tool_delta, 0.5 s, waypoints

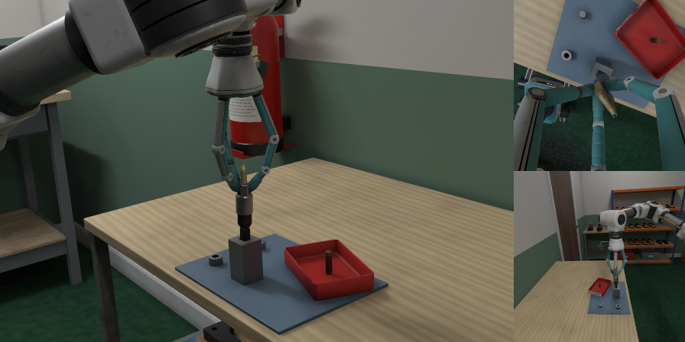R -43 309 975, -1 100 0, 50 0 -87, 6, tips 0 -8 199, 14 6 199, -5 1 198. Base. Camera 476, -2 28 96, 100 5 0

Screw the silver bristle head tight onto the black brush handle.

R501501500501501640496t500514495i481490493m513495495 B500500500
